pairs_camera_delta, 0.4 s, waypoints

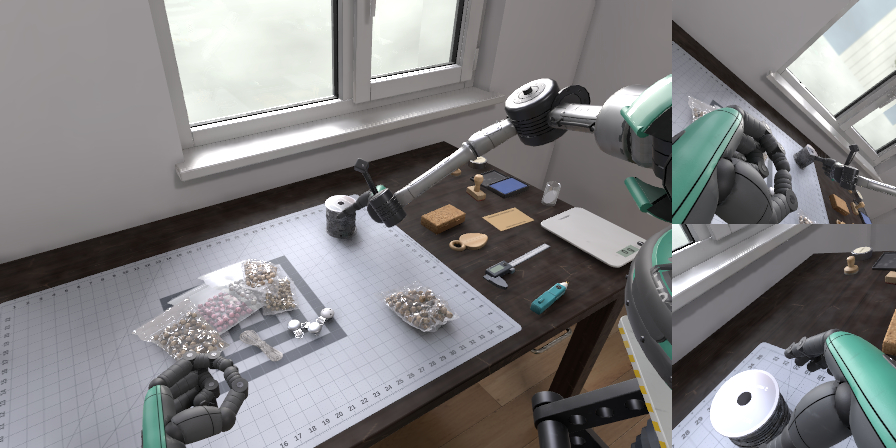R 51 -48 1102, -59 23 78, 64 -45 62, 96, tips 15 -12 123, 21 106 124, 4 107 126, -13 107 121, -29 104 102. L -110 155 481, 63 -37 68, 78 34 -53, 0, tips 17 -40 105, 20 -51 107, 7 -44 68, -10 -41 60, -22 -40 55. Camera 679, -1 -83 -56

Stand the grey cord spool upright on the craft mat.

R: position x=+26 y=-42 z=-56 rotation rx=+0.0 ry=+0.0 rz=+0.2 thumb thumb_x=+0 thumb_y=+0 thumb_z=+0 index index_x=+0 index_y=+1 index_z=+0 middle middle_x=+0 middle_y=+0 middle_z=-1 ring ring_x=+0 ring_y=+1 ring_z=+1 little little_x=+0 little_y=+0 little_z=+0 | L: position x=+0 y=+0 z=+0 grip=+1 thumb thumb_x=+1 thumb_y=-1 thumb_z=-1 index index_x=+0 index_y=+3 index_z=-1 middle middle_x=+0 middle_y=+0 middle_z=-1 ring ring_x=+0 ring_y=+0 ring_z=-1 little little_x=+0 little_y=+0 little_z=+0
